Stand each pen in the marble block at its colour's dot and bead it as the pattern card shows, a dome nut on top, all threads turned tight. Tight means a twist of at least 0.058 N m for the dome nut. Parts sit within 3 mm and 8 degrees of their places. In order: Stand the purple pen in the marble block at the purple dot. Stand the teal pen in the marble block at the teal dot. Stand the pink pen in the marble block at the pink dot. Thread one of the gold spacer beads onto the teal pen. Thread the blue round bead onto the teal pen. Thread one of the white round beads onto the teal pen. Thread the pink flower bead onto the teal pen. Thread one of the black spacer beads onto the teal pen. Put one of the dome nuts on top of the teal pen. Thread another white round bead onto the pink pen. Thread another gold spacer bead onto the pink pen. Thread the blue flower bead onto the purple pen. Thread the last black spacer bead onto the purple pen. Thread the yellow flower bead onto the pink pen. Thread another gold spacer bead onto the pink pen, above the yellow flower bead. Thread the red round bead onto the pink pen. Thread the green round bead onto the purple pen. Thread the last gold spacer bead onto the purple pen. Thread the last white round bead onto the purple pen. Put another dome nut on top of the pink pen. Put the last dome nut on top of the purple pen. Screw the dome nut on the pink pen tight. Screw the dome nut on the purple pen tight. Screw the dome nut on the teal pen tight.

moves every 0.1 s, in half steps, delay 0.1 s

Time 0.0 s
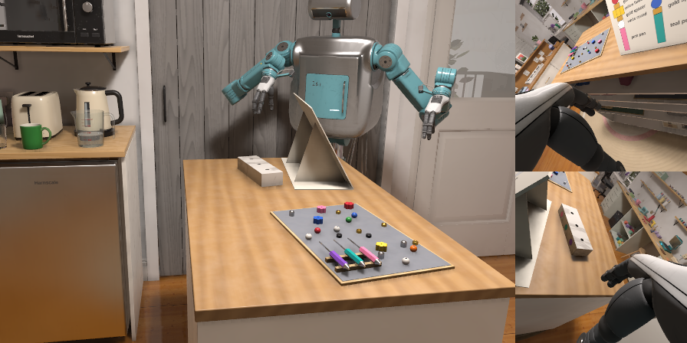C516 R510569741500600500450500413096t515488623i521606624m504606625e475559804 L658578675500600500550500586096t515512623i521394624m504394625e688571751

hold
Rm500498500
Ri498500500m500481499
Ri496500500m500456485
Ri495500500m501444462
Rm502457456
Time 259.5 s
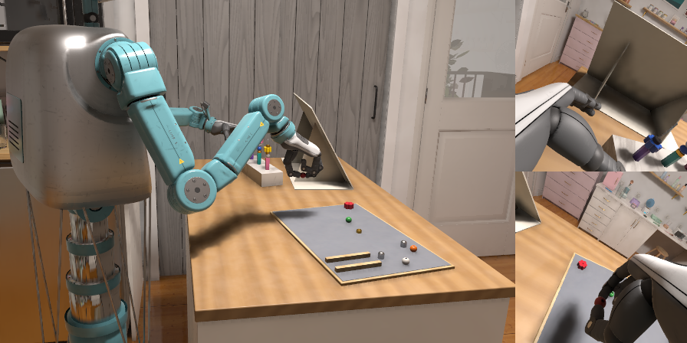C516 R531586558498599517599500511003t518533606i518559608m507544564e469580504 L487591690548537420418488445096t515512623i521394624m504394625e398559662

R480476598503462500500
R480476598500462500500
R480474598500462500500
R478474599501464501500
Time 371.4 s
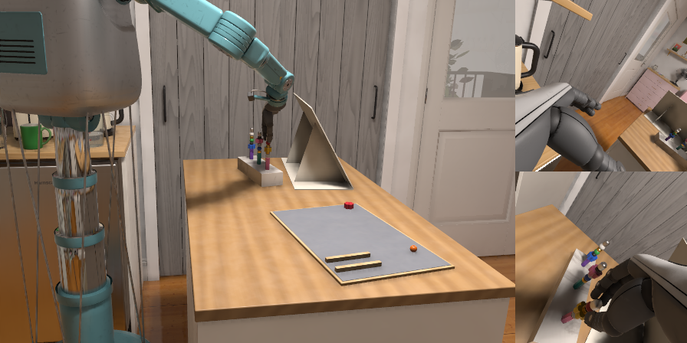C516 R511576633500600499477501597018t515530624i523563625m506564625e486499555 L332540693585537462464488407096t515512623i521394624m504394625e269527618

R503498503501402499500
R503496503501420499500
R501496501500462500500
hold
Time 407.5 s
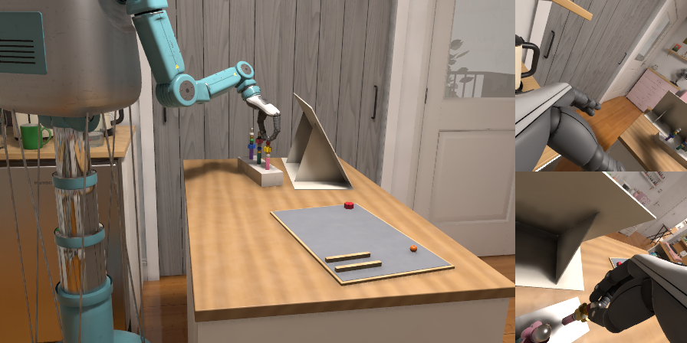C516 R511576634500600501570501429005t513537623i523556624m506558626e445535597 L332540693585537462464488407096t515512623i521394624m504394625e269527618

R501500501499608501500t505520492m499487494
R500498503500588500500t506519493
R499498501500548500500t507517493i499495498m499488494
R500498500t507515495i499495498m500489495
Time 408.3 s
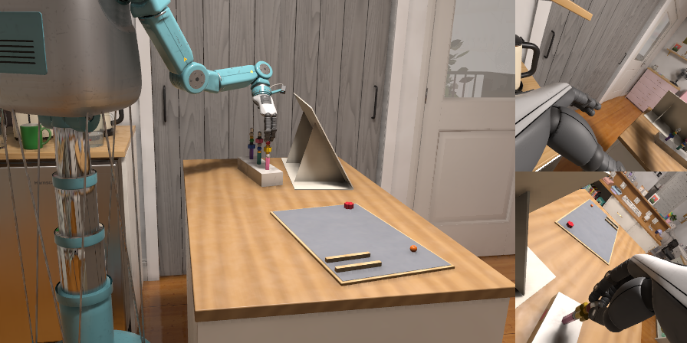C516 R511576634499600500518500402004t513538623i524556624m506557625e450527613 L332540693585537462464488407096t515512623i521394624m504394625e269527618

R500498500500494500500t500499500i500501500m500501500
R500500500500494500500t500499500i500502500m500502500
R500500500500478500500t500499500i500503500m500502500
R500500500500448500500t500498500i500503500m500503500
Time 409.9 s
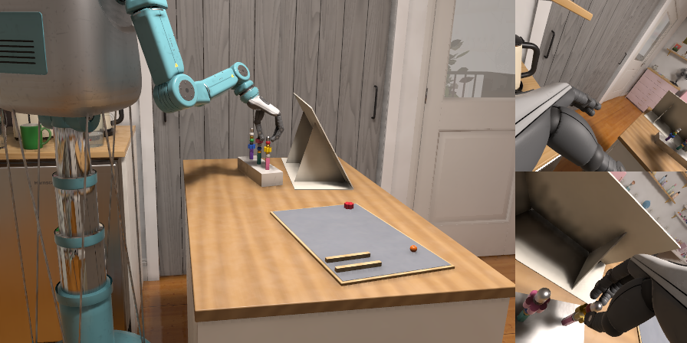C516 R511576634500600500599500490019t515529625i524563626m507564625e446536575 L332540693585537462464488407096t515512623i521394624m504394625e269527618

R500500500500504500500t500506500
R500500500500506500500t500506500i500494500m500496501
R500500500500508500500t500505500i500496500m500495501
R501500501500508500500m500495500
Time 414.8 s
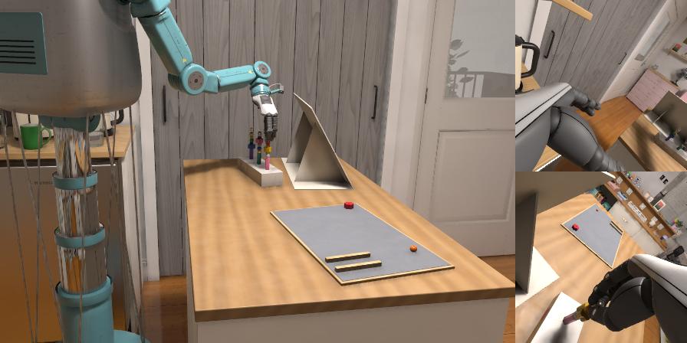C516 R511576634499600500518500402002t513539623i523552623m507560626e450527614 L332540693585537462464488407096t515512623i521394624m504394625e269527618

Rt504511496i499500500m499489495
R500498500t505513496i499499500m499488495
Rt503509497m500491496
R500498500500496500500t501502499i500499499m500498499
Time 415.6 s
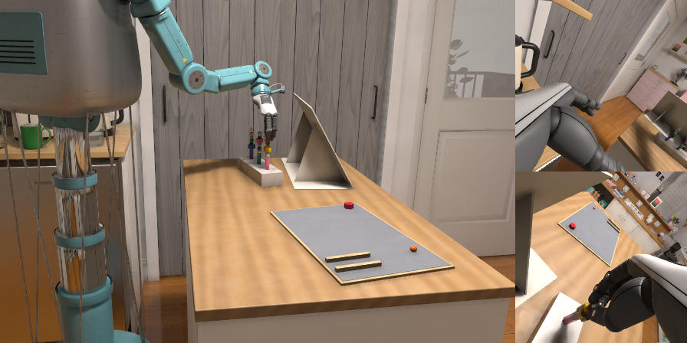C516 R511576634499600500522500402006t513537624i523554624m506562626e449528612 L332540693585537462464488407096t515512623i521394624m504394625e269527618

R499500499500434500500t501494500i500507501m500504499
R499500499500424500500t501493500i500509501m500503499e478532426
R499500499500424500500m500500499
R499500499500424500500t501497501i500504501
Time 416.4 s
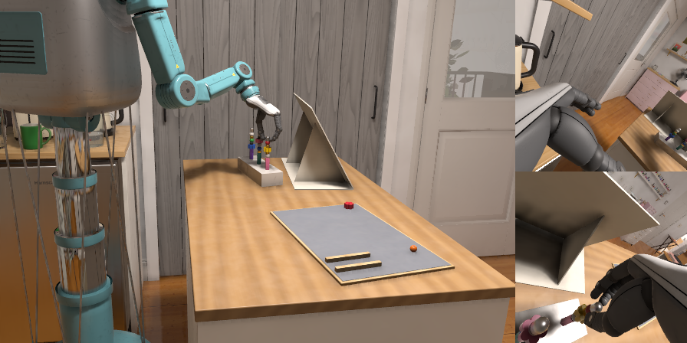C516 R511576634500600499588500453019t514530625i523564625m506564625e445536587 L332540692585537462464488407096t515512623i521394624m504394625e269527618

hold
R499500499501504499500t501505500i500496500m500497500
R499500499501506499500t501506500i500495500m500496500
R499500499500508500500t500506500i500495500m500496500
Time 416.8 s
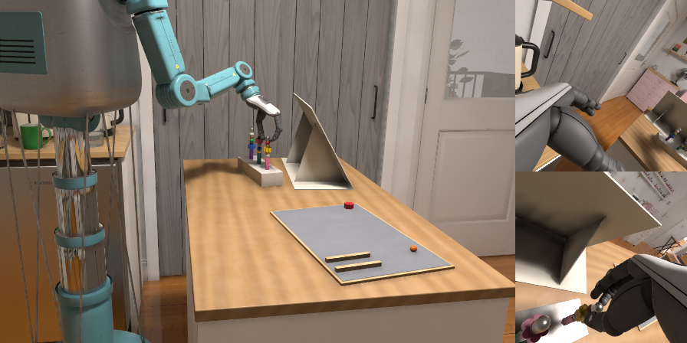C516 R511576634500600500588500452016t515532625i524562626m506563625e445536587 L332540693585537462464488407096t515512623i521394624m504394625e269527618

R500500500500508500500t500505500i500495500m500496500
R500502500500508500500i500496500m500496500
R500502500500508500500t500501500i500499500m501500500
R500500500500506500500t501509496i499497498m500497498
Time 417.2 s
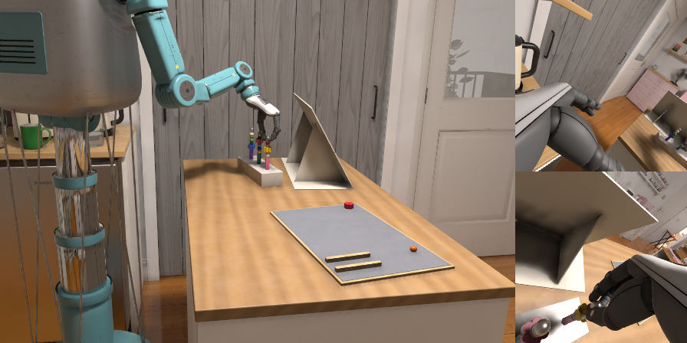C516 R511576634500600500585500447007t515536625i524557626m506559625e445536589 L332540693585537462464488407096t515512623i521394624m504394625e269527618

R501500501500514500500t502517493i499494497m500494496
R503500500500548500500i499493497m499493496
R504500502500586500500t501512496i499494498m499494498
R503498503499606501500t502514495i498493498m499492497e529460605
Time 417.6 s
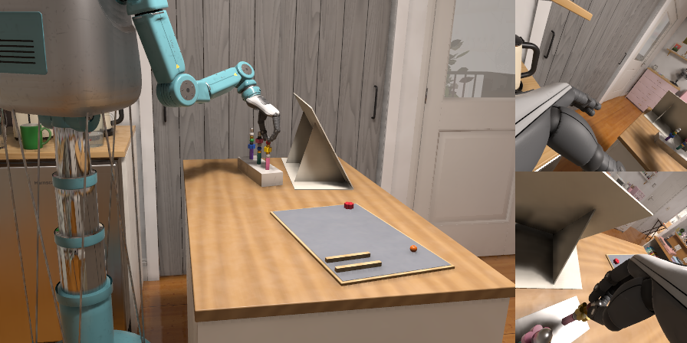C516 R511576634500600501569501427004t515539623i524556625m506560625e446534600 L332540692585537462464488407096t515512623i521394624m504394625e269527618

R500498503499602501500t502517494i498494498m500490496
R500498500497564500500t503519493i499494498m500488495
Rt504516494i499497499
Rt505511496i500499500m499490496
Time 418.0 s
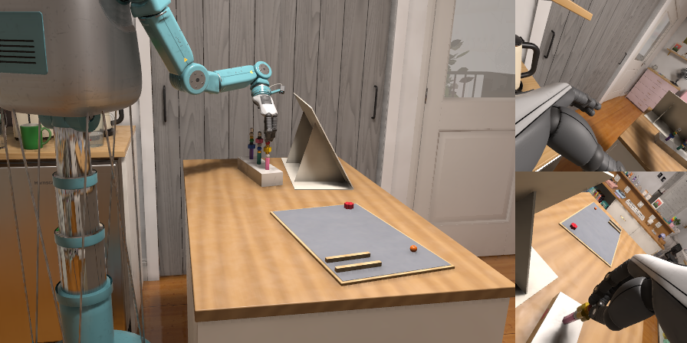C516 R511576634499600500517500401002t513540623i523553624m506561625e451527613 L333540693585537462464488407096t515512623i521394624m504394625e269527618

Rt504510497
Rt503508497i500499499m500493497
Rt501503499i500499499m501498499
Rt499500500i499500500m501501500
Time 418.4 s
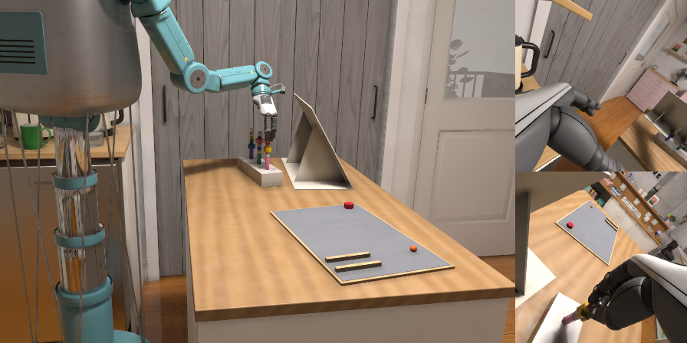C516 R511576634499600500517500402003t513539624i524554624m506561625e451527613 L332540693585537462464488407096t515512623i521394624m504394625e269527618

Rt500499500i499501500m500501500
Rt500498500i500502500m500502500
Rt501498500i500503500m500502500
Rt501493500i500508501m500505500
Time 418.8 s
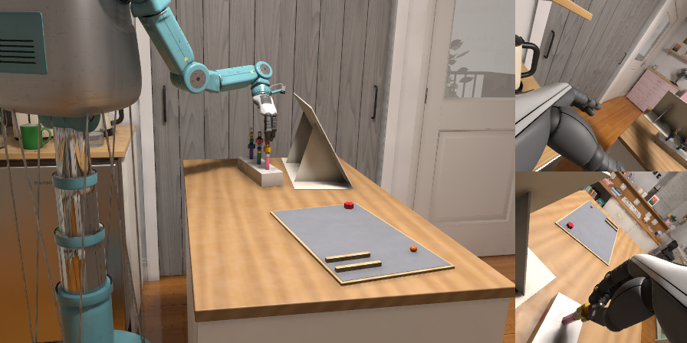C516 R511576634499600500517500402008t513537624i523555624m506564626e451527613 L332540693585537462464488407096t515512623i521394624m504394625e269527618

Rt502492500i500510501m500505499
Rm500503500
Rm500499500
Rm500497500
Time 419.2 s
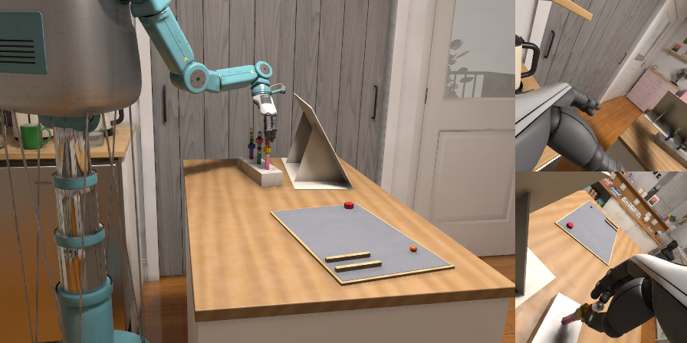C516 R511576634499600500517500402022t515529624i523565625m506568626e451527613 L332540693585537462464488407096t515512623i521394624m504394625e269527618

hold
Rt500499501
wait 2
R499500499t501505500i500496500m500495500
R497500497t501506500
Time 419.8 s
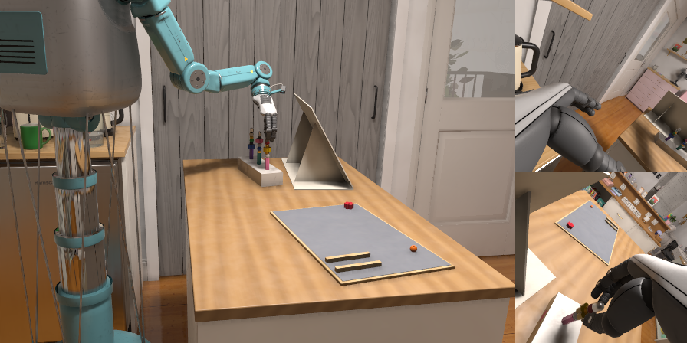C516 R511576634499600500518500402021t515529625i523565625m506565625e451527613 L332540693585537462464488407096t515512623i521394624m504394625e269527618

Rt500506500i500496500m500495500
Rt500505500i500496500m500495500
R501500501t500505500i500496500m500495500
R504500504t500505500i500496500m500495500
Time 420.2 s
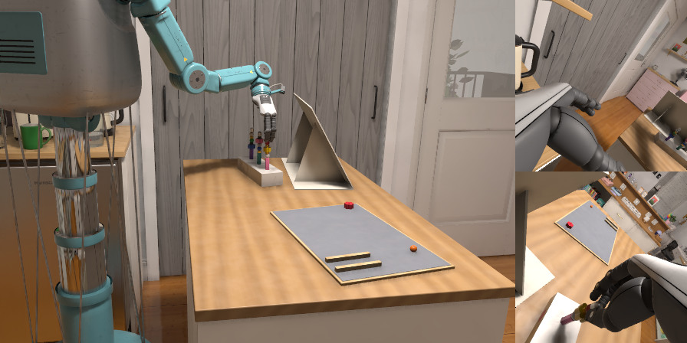C516 R511576634499600500518500402009t515535625i523559625m506559626e451527613 L332540693585537462464488407096t515512623i521394624m504394625e269527618

Rt500500499i500495500m500500499
Ri500495500
Rt500500499i500495500
Rt500506499i500500499m500496500
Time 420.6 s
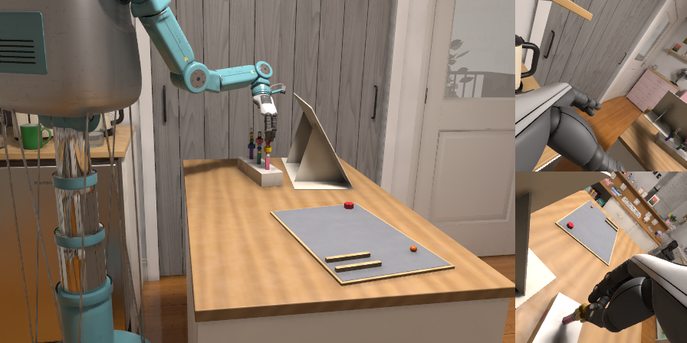C516 R511576634499600500518500402008t515534624i524555626m506559625e451527613 L332540693585537462464488407096t515512623i521394624m504394625e269527618

Rt501511498i500500499m500495499
hold
Rt501508498i499498499
Rt500502499i499498499m500498499
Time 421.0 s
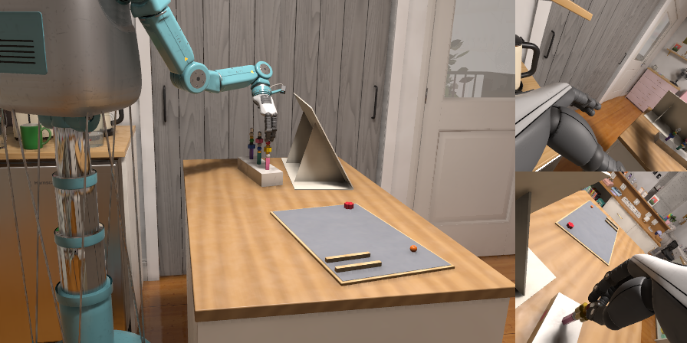C516 R511576634499600500518500402005t516537625i524556625m507559626e451527613 L332540693585537462464488407096t515512623i521394624m504394625e269527618

Rt499498500i500499500m499500500
Rt499497500i500501500m500501500
Rt500497500i500502500m500502500
Rt500497500i500503500m500503500
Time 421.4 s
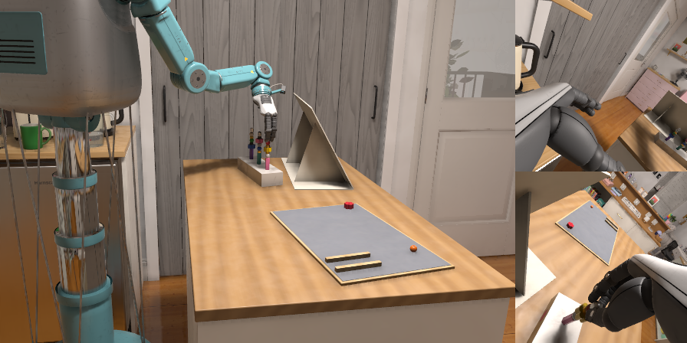C516 R511576634499600500518500402009t515534625i524557625m506560626e451527613 L332540693585537462464488407096t515512623i521394624m504394625e269527618

Rt500496500i500505500m500505500
Rt500495500i500507501m500506500
Ri500506500m500504499
hold
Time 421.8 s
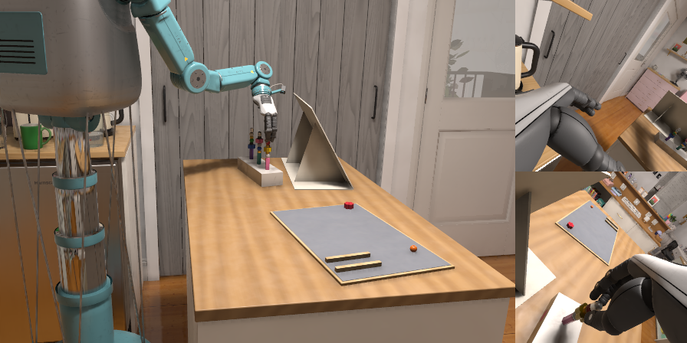C516 R511576634499600500518500402020t515529625i524564626m506565626e451527613 L332540693585537462464488407096t515512623i521394624m504394625e269527618

hold
hold
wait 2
R500478500
R499458501501498499500e490500509
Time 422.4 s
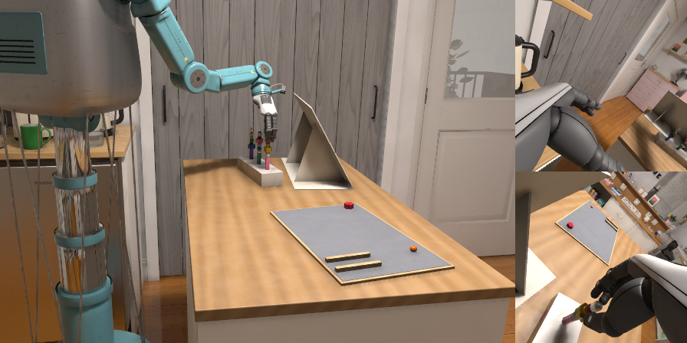C516 R511576634499600500517500402022t515528625i524565625m506566625e451527613 L332540693585537462464488407096t515512623i521394624m504394625e269527618

R498460507501480499500e480508502
R493476514500456500500
R492488521499430501500
R490494528500412500500
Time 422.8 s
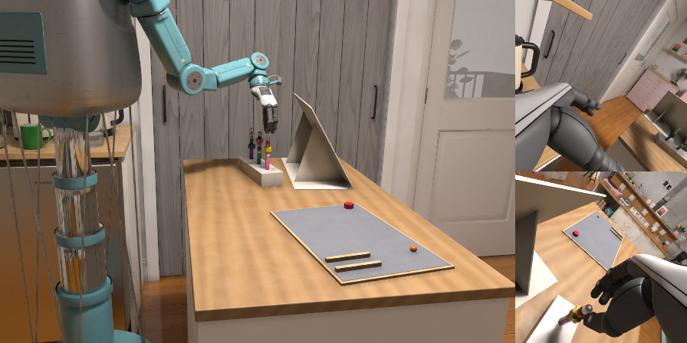C516 R510569636500600500539500408022t515528625i524565625m506566625e446530610 L332540693585537462464488407096t515512623i521394624m504394625e269527618

R490496531500404500500
R488496532500402500500
R490496531500402500500e508516413
R490498531500402500500e524508407
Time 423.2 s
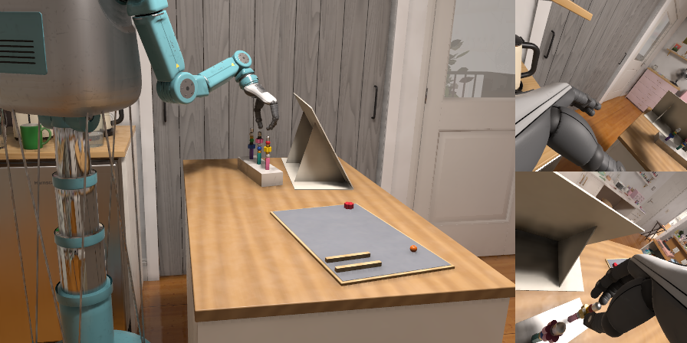C516 R508568643500600499589500455022t515528625i524565625m506566625e444536594 L332540693585537462464488407096t515512623i521394624m504394625e269527618

R488500532501402501500e531500411
R488500532501402501500e535492419
R488498532503402500500e544482426
R490498531501402501500
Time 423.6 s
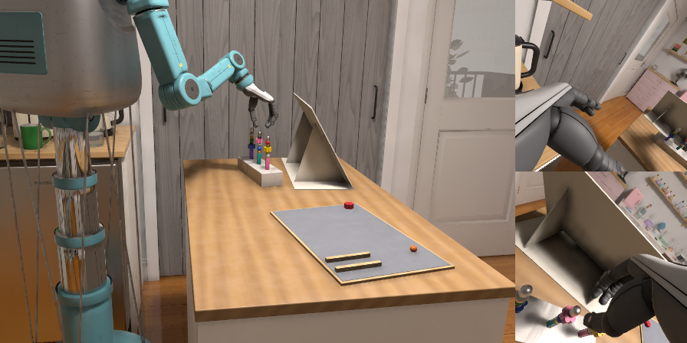C516 R505567650500600498597500526022t515528625i524565625m506566625e452534577 L332540693585537462464488407096t515512623i521394624m504394625e269527618

R491498532501402501500
R491500532501402501500
R491500532503402503500
R492500531503402503500
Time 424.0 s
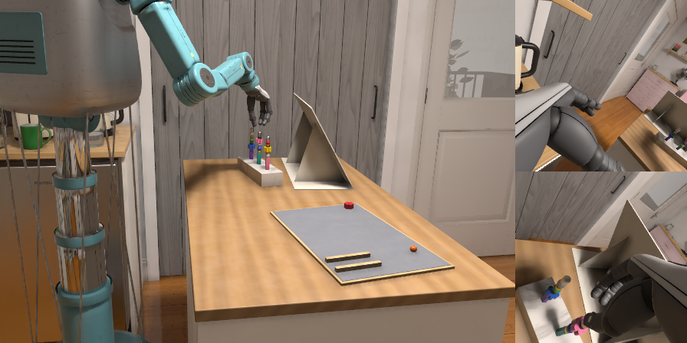C516 R502568656501600498554501584022t515528625i524565625m506566625e467525568 L332540693585537462464488407096t515512623i521394624m504394625e269527618

R492500531501402501500
R492500531501404501500e558454542
R494500532501404501500e540470566
R494500532501406501500e527478585
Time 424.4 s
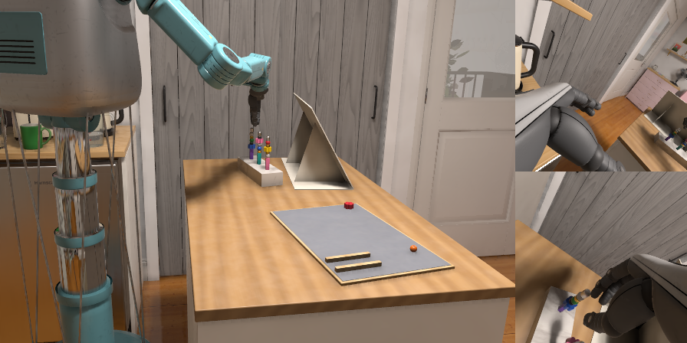C516 R499568663501600499486501599022t515528625i524565625m506566625e480515576 L332540692585537462464488407096t515512623i521394624m504394625e269527618

R494498527501420501500
R494498521501440501500
R498500510500466500500
R500500503
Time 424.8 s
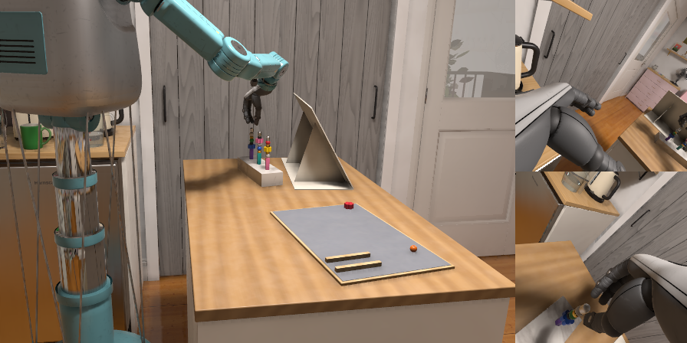C516 R498568668500600501438500578022t515528625i524565625m506566625e482512590 L332540693585537462464488407096t515512623i521394624m504394625e269527618

R500500500500498500500
hold
hold
R501514499
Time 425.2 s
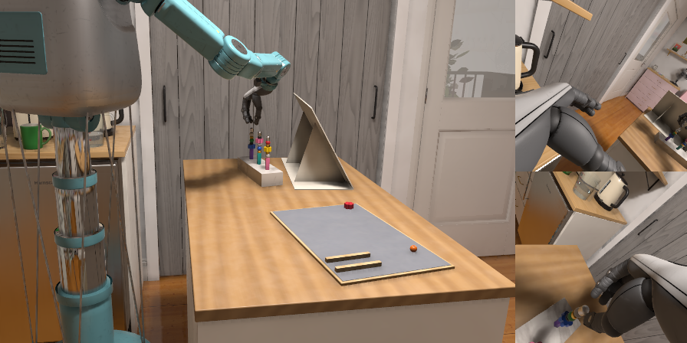C516 R498568668500600501436500577022t515528625i524565625m506566625e482512591 L332540693585537462464488407096t515512623i521394624m504394625e269527618

R501526499
R499530499
R499524501
R500522500
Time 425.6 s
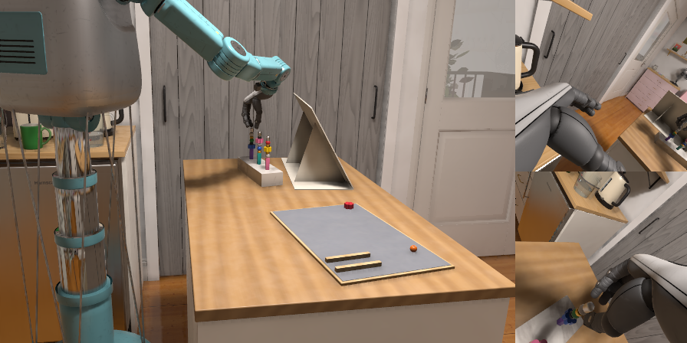C516 R498573668500600500436500577022t515528625i524565625m506566625e480513592 L332540693585537462464488407096t515512623i521394624m504394625e269527618

R500518500
R500512500
R500504500
hold
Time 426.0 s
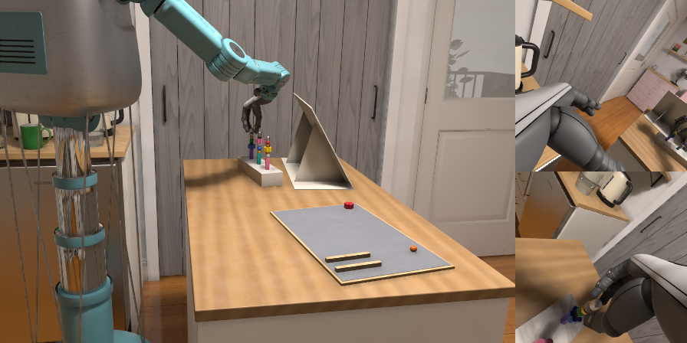C516 R498576668500600501436500577022t515528625i524565625m506566625e480514593 L332540693585537462464488407096t515512623i521394624m504394625e269527618

R500500500499502501500
hold
R500500500500500500500
Rt500504500i500498500m500498500
R500500500500502500500t500507500i500496500m500495500
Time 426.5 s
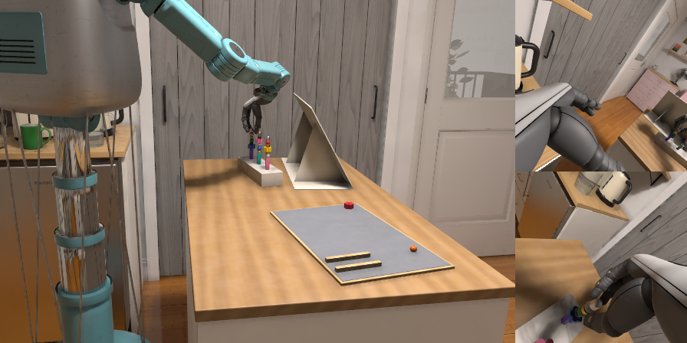C516 R498576668500600500436500577021t515529625i524565625m506566625e480514593 L332540693585537462464488407096t515512623i521394624m504394625e269527618

R500500500500506500500i500496500
R500500500500508500500t500506500i500495500m500495500
R500498500500508500500i500495500m500495500
R500500500500506500500t500503499i500499500m500499500
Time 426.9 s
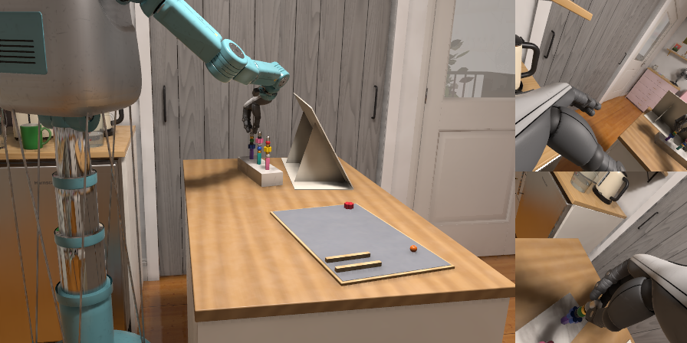C516 R498576668500600500440500580009t515536625i524559625m506559625e480514591 L332540693585537462464488407096t515512623i521394624m504394625e269527618

R500500500500512500500t501510496i499496498m500496498
R500502500500548500500t501510497i499497499
R500502497499586499500t501508498i499496499
R497500497500600500500t501509497i499495498m500496498
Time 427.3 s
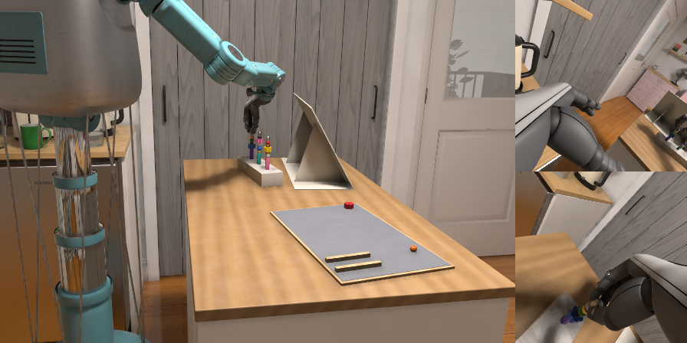C516 R498576668500600499470501595005t515539624i524559625m506558624e478517583 L332540693585537462464488407096t515512623i521394624m504394625e269527618

R496500498503602500500t501510496i499494498m499495498e456538451
R497500503503604500500t501511496i499494498
R497500503500606500500
R499500501500608500500m500495498
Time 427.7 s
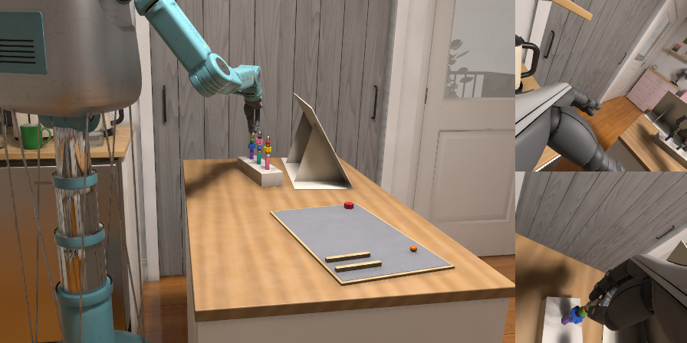C516 R497576668499600500544501590004t515539624i524558625m506558624e466527577 L332540693585537462464488407096t515512623i521394624m504394625e269527618

R500500503499610499500
R500500503499610499500
R497500503499608499500e428520590
R496500504497606500500e471498587
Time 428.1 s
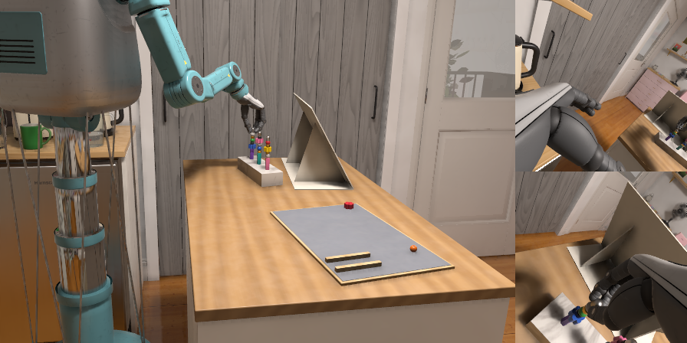C516 R497576668499600501595501532004t515539624i524558625m506558624e448535592 L332540693585537462464488407096t515512623i521394624m504394625e269527618

R497500505497608500500e507478587
R501500504497608500500e520466592
R501498501497608500500t501509497
R501498501497608500500
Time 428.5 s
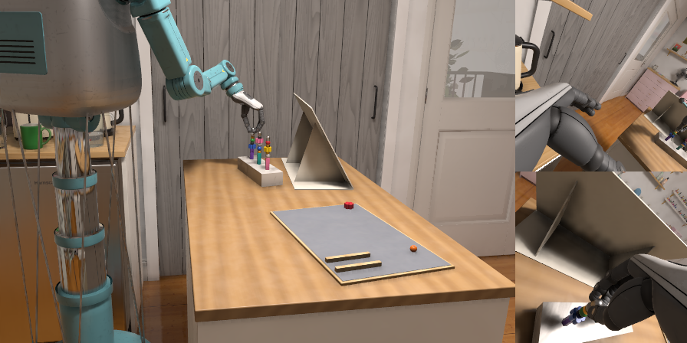C516 R498576668500600501589501455004t515539624i524558625m506558624e448529611 L332540693585537462464488407096t515512623i521394624m504394625e269527618

R498498504499602501500
R497498503499568501500
hold
Rt501507498i499495499m500497499
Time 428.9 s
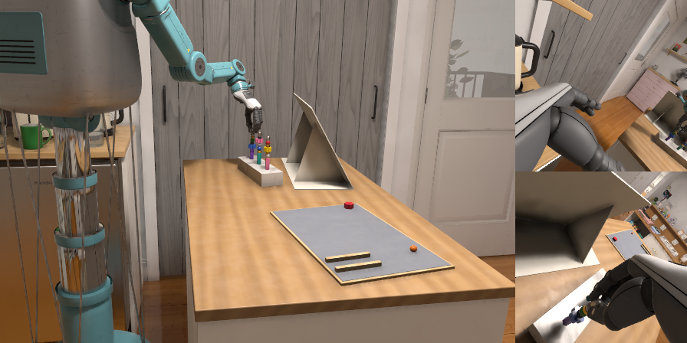C516 R498576669500600501557501418004t515539624i524558625m506558624e448520626 L332540693585537462464488407096t515512623i521394624m504394625e269527618

R497500500500500500500t501506499i499496499
R499500501
Rt501506498m500498499
Rt501505498i499497499m500499500
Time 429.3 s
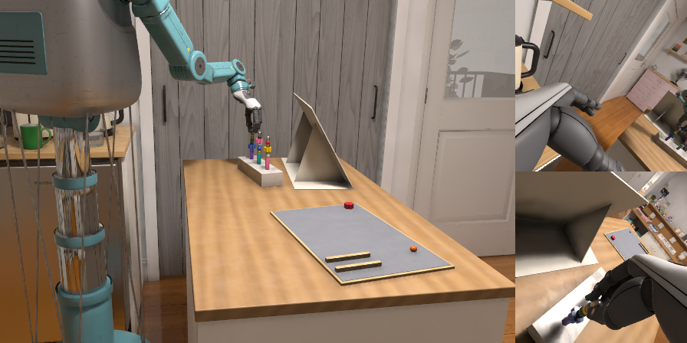C516 R497576669500600501556501417005t515538624i524558625m506558625e448520626 L332540693585537462464488407096t515512623i521394624m504394625e269527618

Rt501503499i499498499
R500500500500498500500t500502500i500499500m500499500
R500500500500496500500t500500501i501500500m500500499
R500500500500494500500t500499500i500501500m500501500
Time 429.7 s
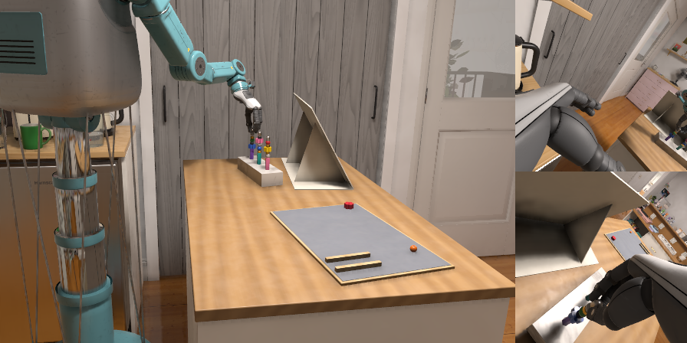C516 R498576669500600501558501418007t515537625i524559626m506558625e448520626 L332540693585537462464488407096t515512623i521394624m504394625e269527618

R499500499500492500500t500499500i500502500m500502500
R499500499500468500500t500498499i499502500m500503500
R500500500500430500500t500497500i500503500m500504500e502544429
R500500497500406500500t500494500i500504500m500504500
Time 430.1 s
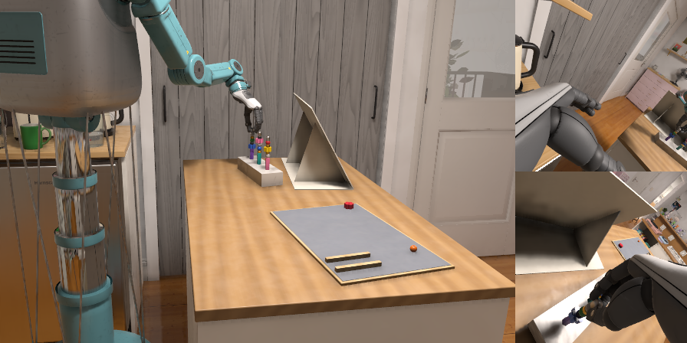C516 R498576669500600501577501436011t515535624i524561625m506561625e448526618 L332540693585537462464488407096t515512623i521394624m504394625e269527618

R499500496500400500500i500502500
R497500497500398500500i500501500
R499500499500398500500e542512393
R501500499500398500500
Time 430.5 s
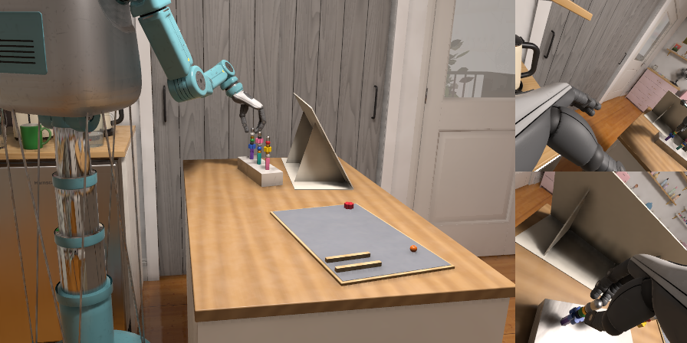C516 R497576668500600500600500505019t515530625i524564625m506564625e454532596 L332540693585537462464488407096t515512623i521394624m504394625e269527618

R501502499501398501500
R501500499501398501500
R501498499501398501500e581448428
R504498499501398501500
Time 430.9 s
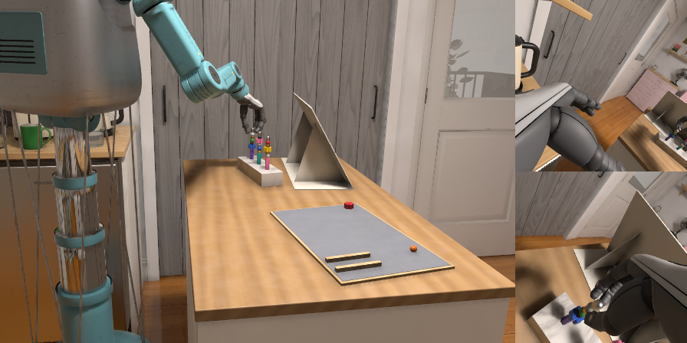C516 R497576668501600499569500573019t515530625i524564625m506564625e468526578 L332540693585537462464488407096t515512623i521394624m504394625e269527618

R504500499501398504500
R504500499501404504500
R507498499501414501500
R508498501501420501500
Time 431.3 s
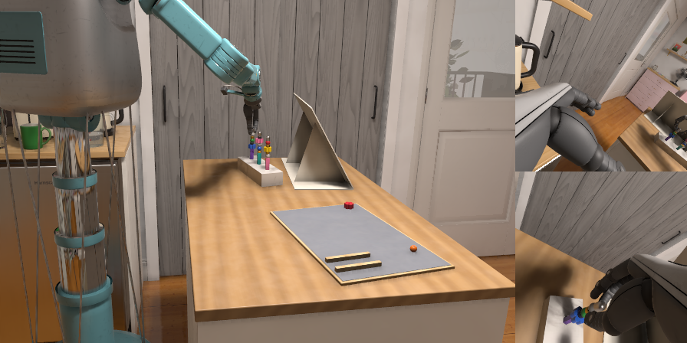C516 R497577668501600499505501600019t515530625i524564625m506564625e483511576 L332540693585537462464488407096t515512623i521394624m504394625e269527618

R508496501501418501500
R508496503501418501500
R504496504501440501500
R500498503501472501500
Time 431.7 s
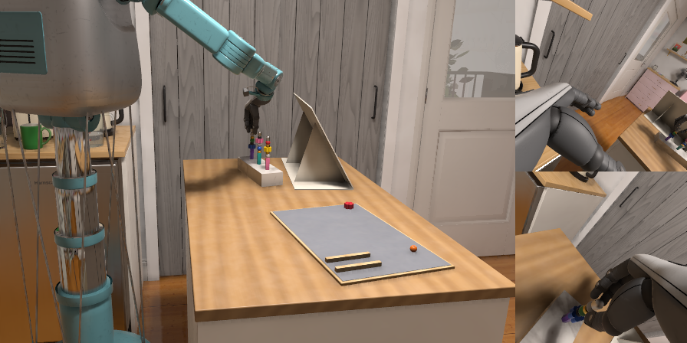C516 R498576668500600500453500588019t515530625i524564625m506564625e485508586 L332540693585537462464488407096t515512623i521394624m504394625e269527618

hold
hold
R500500500500504500500t500503500i500499500
R500500500500506500500t500506500i500495500m500496501
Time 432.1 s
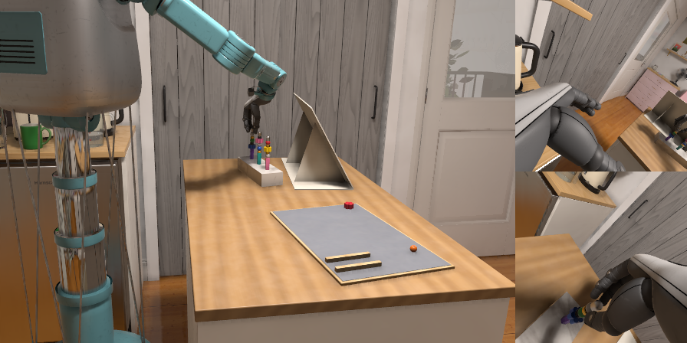C516 R498576668500600500451500587018t515530625i524563625m506564625e485509586 L332540692585537462464488407096t515512623i521394624m504394625e269527618

R500500500500508500500t500506500
R500500500500508500500i500495500m500495500
R500500500500508500500t501503499i500498499m500499499
R501500499500512500500t501508498i499496499m500496499
